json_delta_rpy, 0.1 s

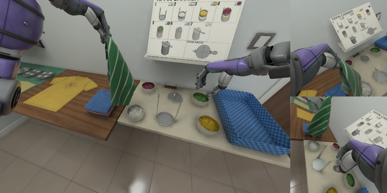R 448 -217 1114, 12 7 -99, 86 50 14, 27, tips 15 26 125, 21 68 125, 4 68 125, -12 69 122. L 594 149 1244, 5 -30 -95, -90 39 -17, 0, tips 15 -46 125, 21 -54 126, 3 -48 126, -12 -47 122. Base. Head 0 42. Camera 166 0 1331, 74 0 -67, 0 -100 0

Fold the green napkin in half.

{"right": {"grip": 0.29}, "base": {"forward": -0.2, "left": 5.8, "turn_left": -0.1}}
